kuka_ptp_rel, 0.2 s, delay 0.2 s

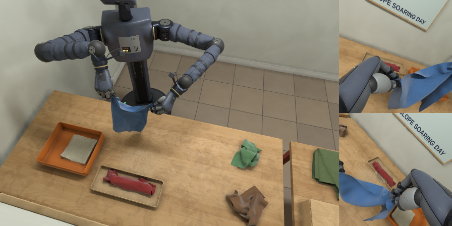R joints 115 31 -85 99 81 -88 71, 550 -75 402, 0 8 -100, 100 -3 0, 0, tips 11 41 124, 21 44 124, 4 52 127, -12 47 122, -27 49 109. L joints 91 59 -94 105 113 -21 48, 572 96 293, -9 -88 -47, -99 10 0, 0, tips 14 -43 125, 21 -53 126, 4 -51 126, -13 -47 121, -28 -48 110. Torso joints 682. Base. Camera 1196 131 1219, -53 5 -85, 11 99 -1

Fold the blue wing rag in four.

R: PTP_REL {A1 -0.41, A2 0.54, A3 0.18, A4 0.33, A5 0.08, A6 0.67, A7 -0.58}
R: GRIP(0.4)
L: PTP_REL {A1 1.52, A2 0.67, A3 -0.16, A4 0.49, A5 -1.11, A6 -1.55, A7 1.10}
